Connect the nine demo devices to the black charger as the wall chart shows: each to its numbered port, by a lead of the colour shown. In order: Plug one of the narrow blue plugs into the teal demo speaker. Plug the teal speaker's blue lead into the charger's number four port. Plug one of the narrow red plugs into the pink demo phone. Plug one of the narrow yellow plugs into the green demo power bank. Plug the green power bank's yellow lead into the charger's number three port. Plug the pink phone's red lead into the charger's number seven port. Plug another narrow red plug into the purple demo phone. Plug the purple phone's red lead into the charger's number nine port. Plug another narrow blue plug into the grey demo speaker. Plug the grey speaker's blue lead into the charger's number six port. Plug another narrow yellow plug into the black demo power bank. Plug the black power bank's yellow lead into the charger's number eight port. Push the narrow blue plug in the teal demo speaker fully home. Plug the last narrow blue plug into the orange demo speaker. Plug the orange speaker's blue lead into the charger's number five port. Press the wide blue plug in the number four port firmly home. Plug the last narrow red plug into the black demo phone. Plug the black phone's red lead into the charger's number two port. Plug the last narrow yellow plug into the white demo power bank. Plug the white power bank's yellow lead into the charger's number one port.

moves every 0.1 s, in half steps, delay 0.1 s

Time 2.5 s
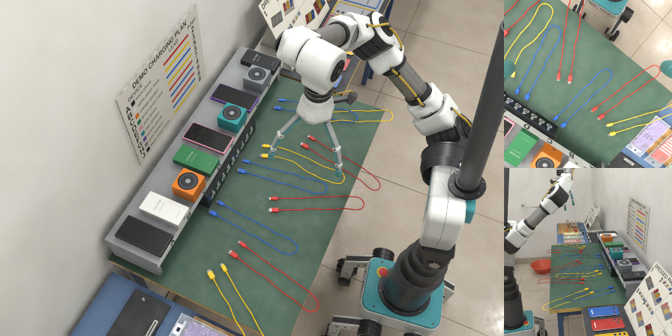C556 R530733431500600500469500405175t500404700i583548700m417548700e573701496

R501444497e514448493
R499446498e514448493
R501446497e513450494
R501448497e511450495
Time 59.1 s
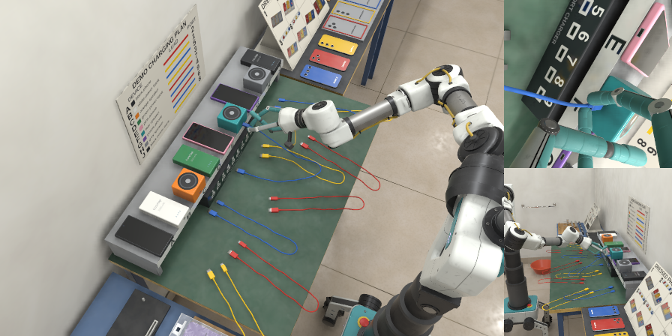C556 R493810510426558535448418525034t500553654i514498698m498497696e635753498

hold
hold
R494498499
R500500493
R504504488
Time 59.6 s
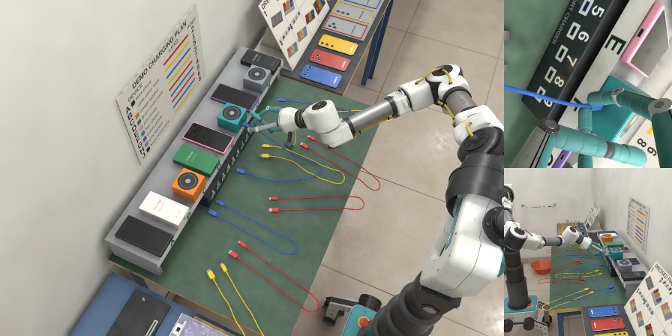C556 R494810509426558535448418525034t500553654i513499698m498498697e635753498

R507506485
R505504487
R503500491m504504500
hold
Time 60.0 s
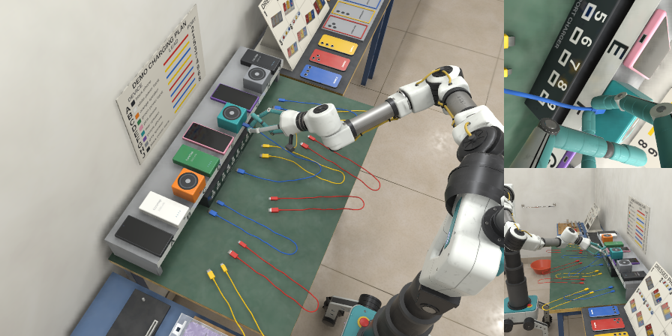C556 R495811508426557536449418525035t500553654i511505699m495504699e636754498

Ri495500499
Ri495501499m505503499
hold
Ri506503499m494503499
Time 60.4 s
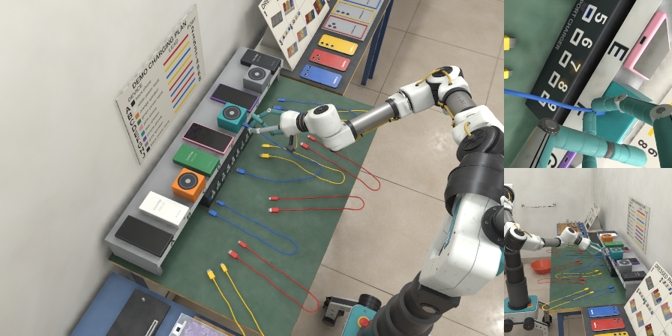C556 R495811508426557536449418525035t500553654i509506699m495505699e636754498

Ri506502498
Ri507501498m494502498
Ri506503501m492503500
Ri503502502m493503501
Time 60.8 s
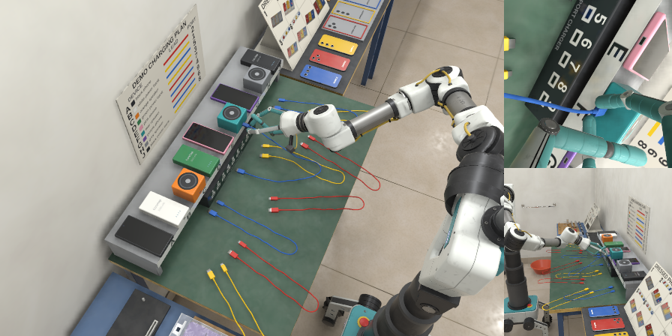C556 R494811507426557536449418525045t500553654i517508697m487508698e636754497

Ri501502502
Rm499500501
Ri499500500
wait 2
R519484489
R537472477
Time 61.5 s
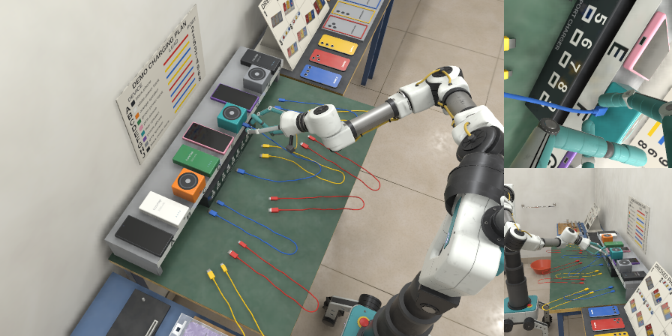C556 R495811507426557536449418525049t500553654i518510699m483510699e636753498

R553476449500498500500m499500500
R555490424501494502500
R547516402501490502500
R537536395502488503500e522516490
